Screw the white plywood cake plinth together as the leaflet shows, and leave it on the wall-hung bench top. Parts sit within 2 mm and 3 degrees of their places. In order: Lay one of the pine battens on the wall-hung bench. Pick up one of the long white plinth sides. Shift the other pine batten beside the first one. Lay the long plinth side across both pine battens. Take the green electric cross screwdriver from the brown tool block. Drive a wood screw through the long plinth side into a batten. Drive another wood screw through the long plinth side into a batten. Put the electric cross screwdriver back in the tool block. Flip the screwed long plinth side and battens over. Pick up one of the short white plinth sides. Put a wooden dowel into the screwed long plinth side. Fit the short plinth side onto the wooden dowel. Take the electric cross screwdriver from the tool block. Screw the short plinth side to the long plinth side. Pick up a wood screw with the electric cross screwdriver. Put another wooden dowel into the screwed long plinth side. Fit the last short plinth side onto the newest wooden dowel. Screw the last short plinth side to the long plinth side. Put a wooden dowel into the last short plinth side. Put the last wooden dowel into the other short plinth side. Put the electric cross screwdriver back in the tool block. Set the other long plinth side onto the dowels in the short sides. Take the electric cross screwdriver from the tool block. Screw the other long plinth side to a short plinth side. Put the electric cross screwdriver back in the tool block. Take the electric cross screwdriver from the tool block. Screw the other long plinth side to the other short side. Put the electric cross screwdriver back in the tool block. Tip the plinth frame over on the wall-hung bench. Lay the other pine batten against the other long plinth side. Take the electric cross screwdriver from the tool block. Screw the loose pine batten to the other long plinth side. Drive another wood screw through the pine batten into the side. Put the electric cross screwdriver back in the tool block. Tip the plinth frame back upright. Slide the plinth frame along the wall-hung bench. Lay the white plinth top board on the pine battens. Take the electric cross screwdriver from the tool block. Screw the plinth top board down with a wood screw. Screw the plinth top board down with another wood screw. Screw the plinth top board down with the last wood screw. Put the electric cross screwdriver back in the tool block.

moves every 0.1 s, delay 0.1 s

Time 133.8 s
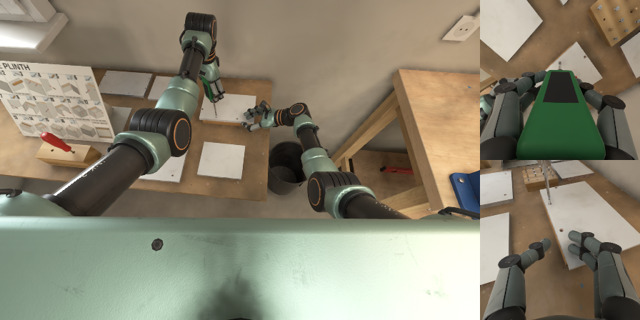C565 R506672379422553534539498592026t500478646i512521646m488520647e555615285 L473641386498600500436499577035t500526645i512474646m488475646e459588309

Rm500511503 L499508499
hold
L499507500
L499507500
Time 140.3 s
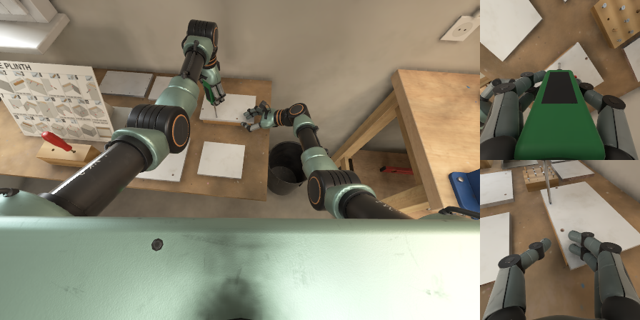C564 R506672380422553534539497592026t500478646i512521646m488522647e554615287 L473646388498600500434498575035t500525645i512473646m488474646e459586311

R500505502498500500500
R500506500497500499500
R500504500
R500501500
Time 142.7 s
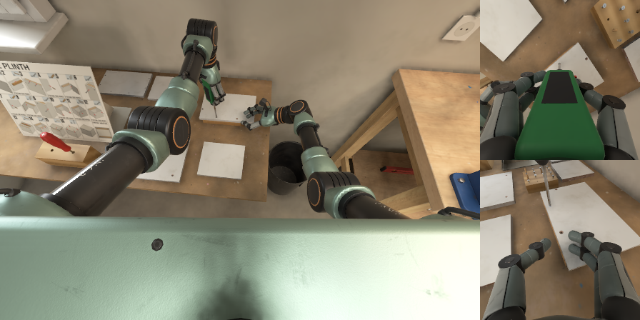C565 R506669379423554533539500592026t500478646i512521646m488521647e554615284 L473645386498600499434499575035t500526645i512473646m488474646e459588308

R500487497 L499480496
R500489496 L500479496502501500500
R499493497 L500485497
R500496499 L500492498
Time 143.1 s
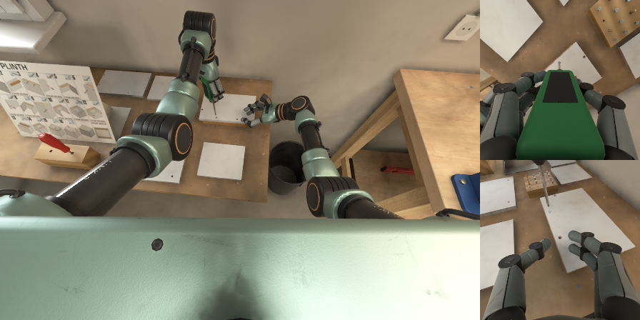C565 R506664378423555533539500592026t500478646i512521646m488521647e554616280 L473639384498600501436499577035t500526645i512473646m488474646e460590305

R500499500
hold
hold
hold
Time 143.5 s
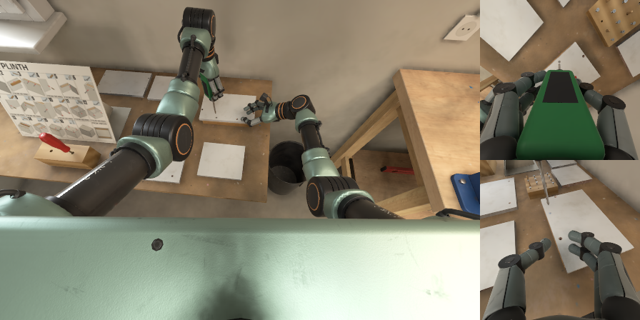C565 R506664378423555532539500592026t500478646i512521646m488521647e554616280 L473638384498600501436499577035t500526645i512473646m488474646e460590305

L500498498
R500499498
R500498497
R500497495
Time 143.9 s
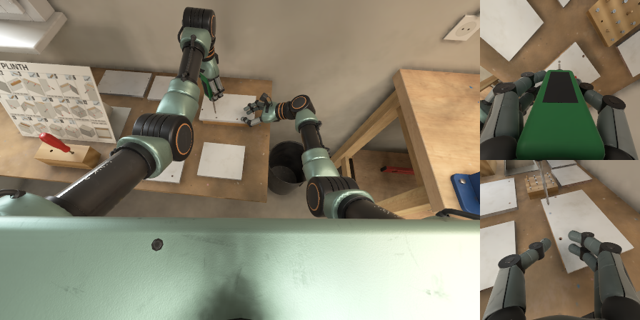C565 R506664378423554533539500592026t500478646i512521646m488521647e554616280 L473638384498600501436499577035t500526645i512473646m488474646e460590305

R500498495
R500498497
hold
hold
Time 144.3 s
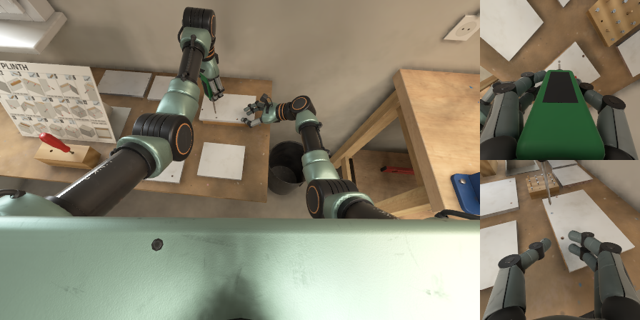C565 R506663377423555532539500592026t500478646i512521646m488521647e554617279 L473638384498600501436498577035t500526645i512473646m488474646e460590305

hold
R500495499e500494503 L500494498e499492503
R500487498e500487503 L500487498e499485503
R500479498e500480503 L500478498500500500500e499478503
R500474498e500477502 L500472498e499474503
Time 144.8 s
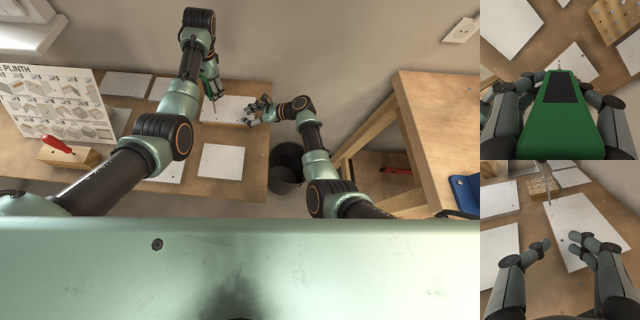C565 R506663377423554532539500592026t500478646i512521646m488521647e554618279 L473638384498600500436499577035t500526645i512473646m488474646e460591305

R500471499e500477502 L500470498e499473503
R499476498e500478503 L500475498e499476502
R499478498e500478503 L500477499e499476502
R500479499e501477503 L500479499e499476502
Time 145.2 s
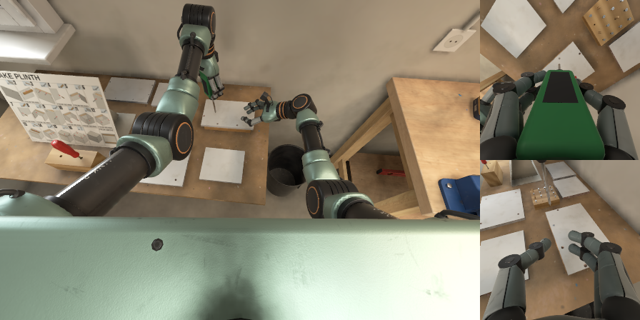C565 R506662377423555532539500592026t500478646i512521646m488521647e554618279 L473636384498600500436499577035t500526645i512473646m488474646e460590306

R500479499e501476504 L499478498e499476502
R500484498e501476504 L499483497e498477501
R500491498 L499490498
L500497498
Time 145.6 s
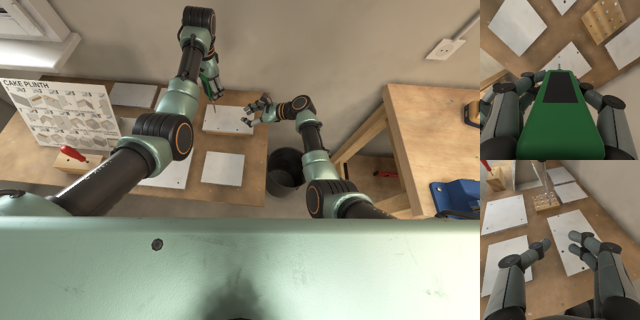C565 R506663377423554532539500592026t500478646i512521646m488521647e554618279 L473638384498600500436499577035t500526645i512473646m488474646e460591305

hold
hold
hold
hold
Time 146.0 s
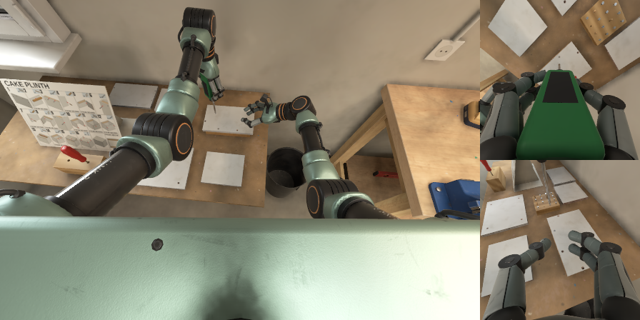C565 R506664377423555532539500592026t500478646i512521646m488521647e554617279 L473638384498600500436499577035t500526645i512473646m488474646e460590305

B499503492
B498507476
B497513459
B496517446
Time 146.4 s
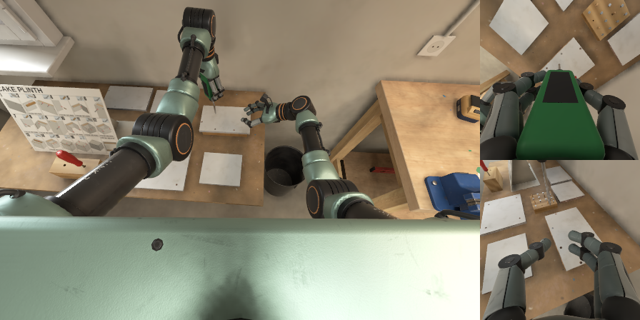C565 R506664377423555532539500592026t500478646i512521646m488521647e554617279 L473638384498600500436499577035t500526645i512473646m488474646e459590305

B496520437
B496521434
B496520437
B496517444
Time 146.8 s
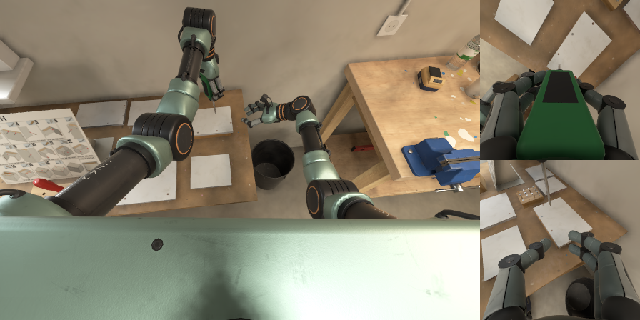C565 R507664377423555532539500592026t500478646i512521646m488521647e554617279 L473638384498600500436499577035t500526645i512473646m488474646e460590306

B497512458
B498507475
hold
hold
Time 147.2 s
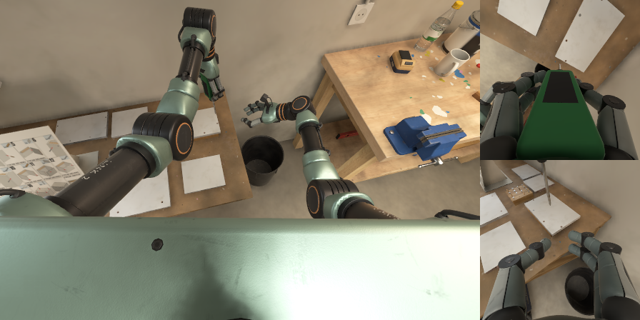C565 R507663377423554533539500592026t500478646i512521646m488521647e554617279 L473638384498600500436499577035t500526645i512473646m488474646e460590306

hold
hold
hold
L491499496500498500500
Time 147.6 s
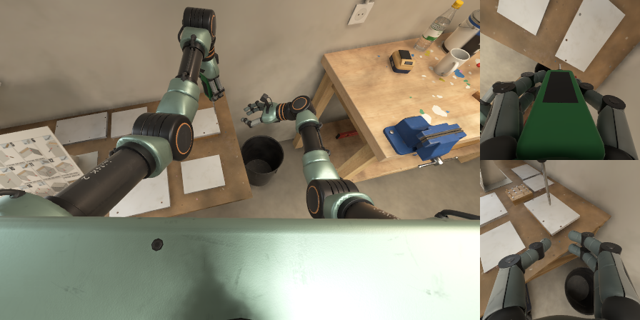C565 R506664377423554532539500592026t500478646i512521646m488521647e554617279 L473638384498600500436499577035t500526645i512473646m488474646e460590305

L482501494500496499500
L470504493499494499500
L462506492499493499500
L454508490499491499500
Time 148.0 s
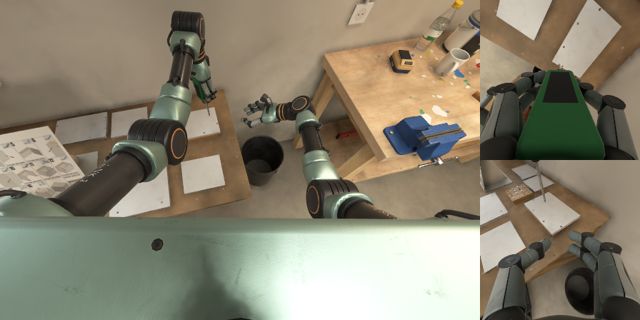C565 R506664377423554532539500592026t500478646i512521646m488521647e554617279 L462640382499600499430500571035t500526645i512473646m488474646e454595303

L451509489498489499500
L448509488498489499500
L448508489499490499500
L447509488500489500500
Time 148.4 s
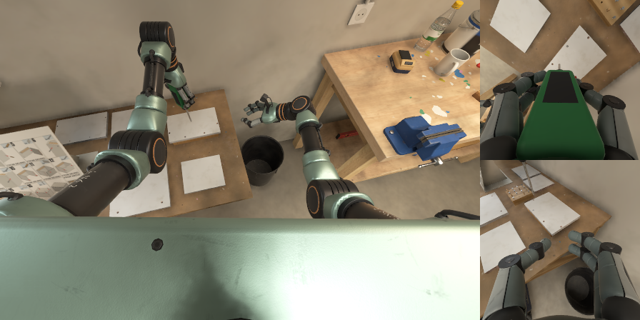C565 R507664377423555532539500592026t500478646i512521646m488521647e554617279 L443644378501600497421503561035t500526645i512473646m488474646e444599301

L449508489500489500500
L449508489500490501500
L448509489500490501500
L449509488500490501500
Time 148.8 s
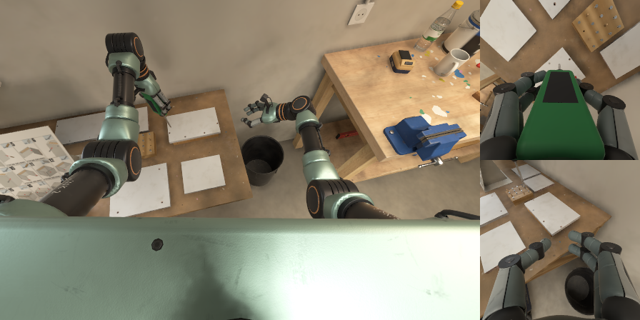C565 R507663377423555532539500592026t500478646i512521646m488521647e554617279 L421649374501600497412502548035t500526645i512473646m488474646e429603297

L448509488500490501500
L453507489501491501500
L457506490501492501500
L465505491501494501500
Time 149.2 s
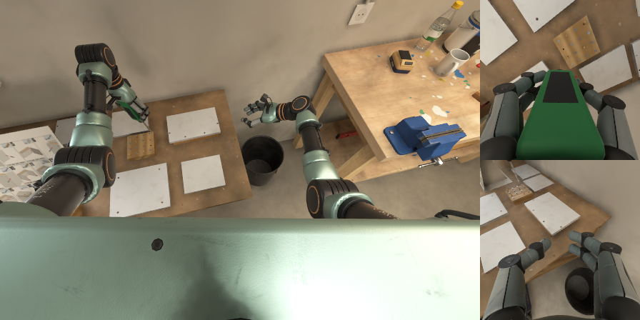C565 R507663377423555532539500592026t500478646i512521646m488521647e555617279 L400653370501600498406501535035t500526645i512473646m488474646e415602293

L472503493501495501500
L481502495501496501500
L488500496
L495499497500499501500
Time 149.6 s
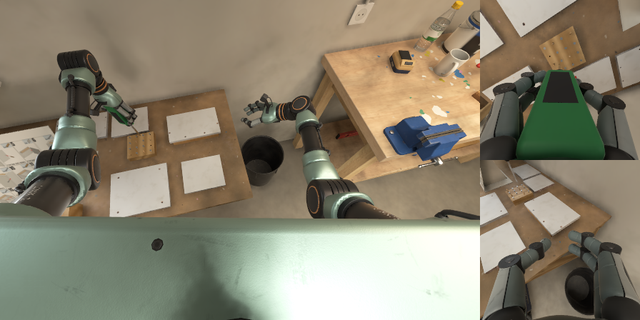C565 R507663377423555532539500592026t500478646i512521646m488521647e555617279 L389656368500600499404500529035t500526645i512473646m488474646e408601291

hold
hold
hold
hold
L501497499
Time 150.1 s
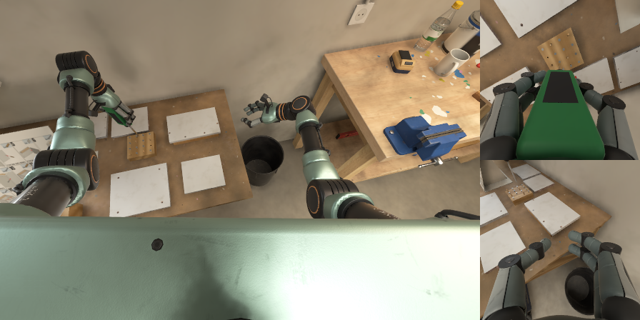C565 R507663377423555532539500592026t500478646i512521646m488521647e555617279 L388656367499600498404500528035t500526645i512473646m488474646e408601290

hold
L502500496
L503504492
L504509488
L505512486
L505512486
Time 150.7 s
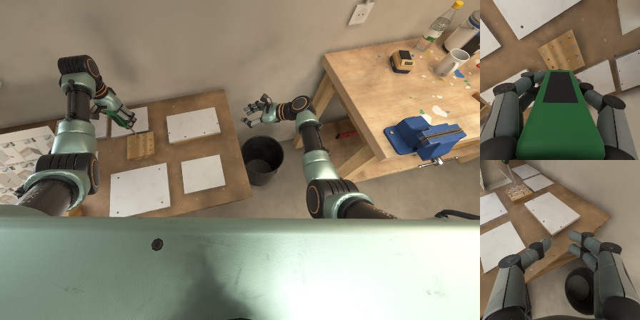C565 R507664377423555532539500592026t500478646i512521646m488521647e555617279 L388659365499600498404500528035t500526645i512473646m488474646e407603288

L504509489501500500500
L502507493
L502504496
L502501498
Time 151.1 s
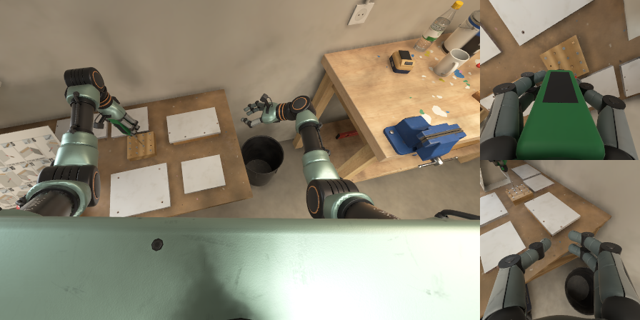C565 R507663377423555532539500592026t500478646i512521646m488521647e555617279 L390664361499600499404499528035t500526645i512473646m488474646e407607283

hold
hold
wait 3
L502497499
hold
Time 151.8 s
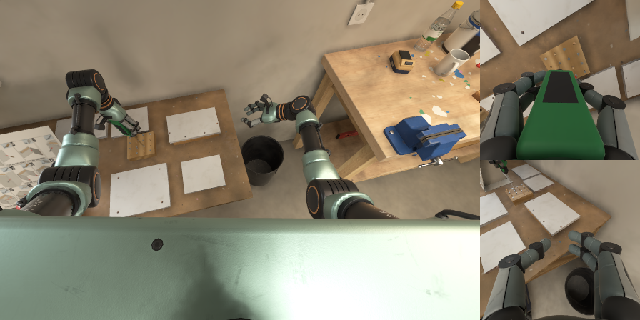C565 R507663377423555532539500592026t500478646i512521646m488521647e555617279 L390665361499600499404500528035t500526645i512473646m488474646e407607283

hold
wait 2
L501498498
L501499498
L501499499
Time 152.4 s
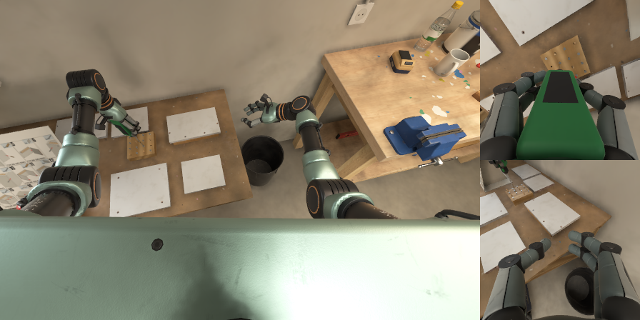C565 R507664377423555532539500592026t500478646i512521646m488521647e555617279 L390665361499600499404500528035t500526645i512473646m488474646e407607283

L501499499500504500500
L501499499500512500500
L501500499500517500500
L501500499500518501500
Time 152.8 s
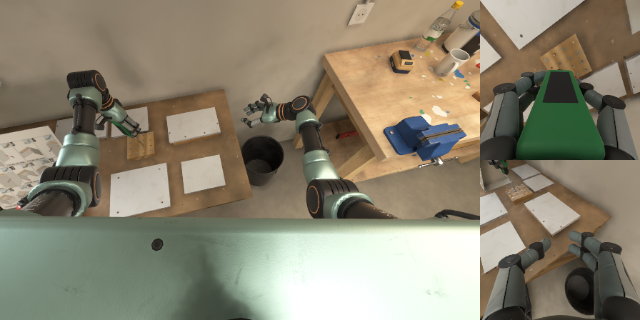C565 R507663377423555532539500592026t500478646i512521646m488521647e555617279 L390666361499600499409500542035t500526645i512473646m488474646e408607283

L501500499500519501500
L501499499501519500500
L500499499500519499500
L500500499500518499500
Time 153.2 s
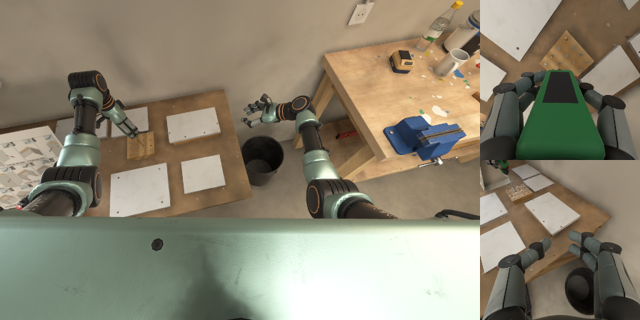C565 R507663377423555533539500592026t500478646i512521646m488521647e554617279 L390666361498600499424499565035t500526645i512473646m488474646e408607283

L501500499500515500500
hold
hold
hold
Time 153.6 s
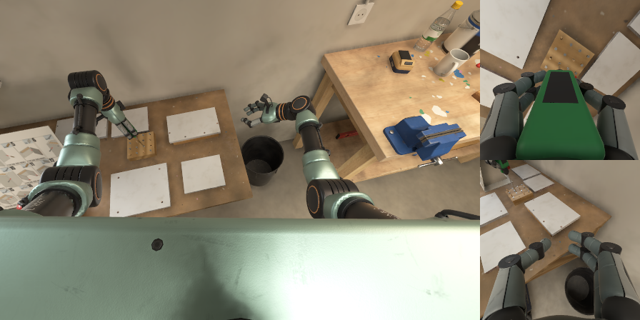C565 R507663377423555533539500592026t500478646i512521646m488521647e554617279 L390666361498600499434499575035t500526645i512473646m488474646e408607283

hold
hold
L501498498500498500500
L501498499500491500500
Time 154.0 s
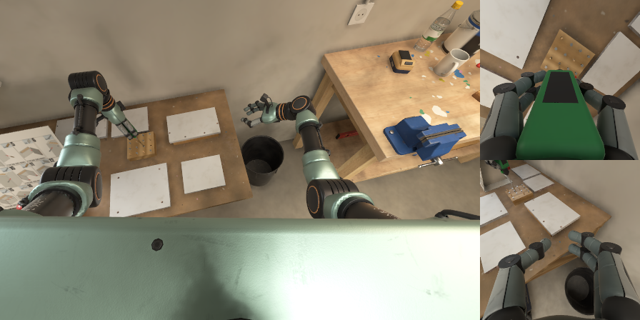C565 R507663377423555532539500592026t500478646i512521646m488521647e555617279 L390666361498600499433499575035t500526645i512473646m488474646e408607283

L501499499500484500500
L501499499500482500500
L501500498500481500500
L501500498500481500500
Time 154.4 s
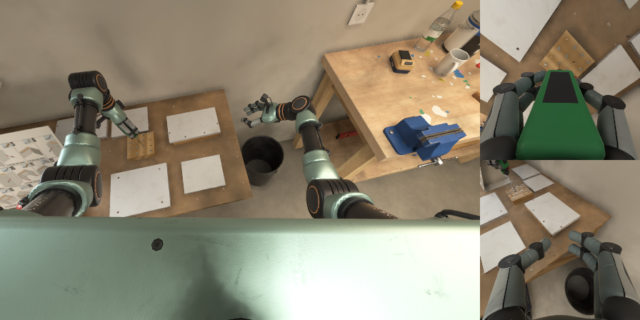C565 R507663377423555532539500592026t500478646i512521646m488521647e554617279 L390666361499600499419499558035t500526645i512473646m488474646e408607283

L501500498500481500500
L502500499500481500500
L502500499500481500500
L501500499500481500500
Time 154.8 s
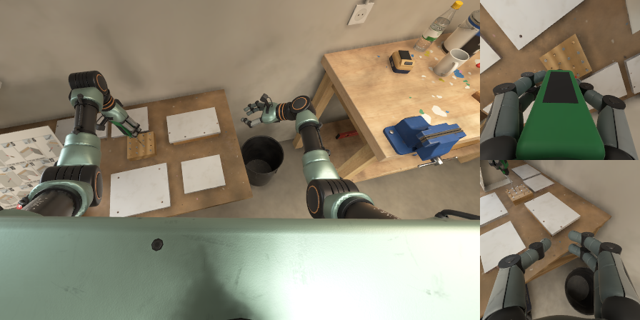C565 R507663377423555533539500592026t500478646i512521646m488521647e554617279 L390666361499600499406499533035t500526645i512473646m488474646e408607284

L501500499500481500500
L502500499500482500500
L502500499500483500500
hold
